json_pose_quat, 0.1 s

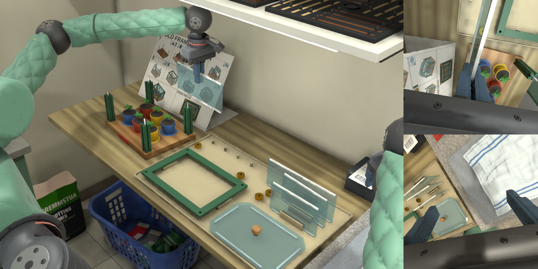R 679 -558 308, 31 14 -94, -27 -94 -23, 110. L 816 218 253, 0 0 -100, -100 1 0, 3. Base. Camera -43 -835 920, 53 64 -55, 77 -64 0
{"right": {"position": [0.679, -0.558, 0.308], "rotation": [0.097, -0.973, 0.152, -0.146], "gripper": 0.110}, "left": {"position": [0.816, 0.218, 0.253], "rotation": [0.002, 0.705, -0.709, 0.001], "gripper": 0.003}, "base": [0.000, 0.000, 0.000]}

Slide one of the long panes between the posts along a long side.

{"left": {"position": [0.811, 0.273, 0.258], "rotation": [0.002, 0.702, -0.712, 0.000], "gripper": 0.000}}
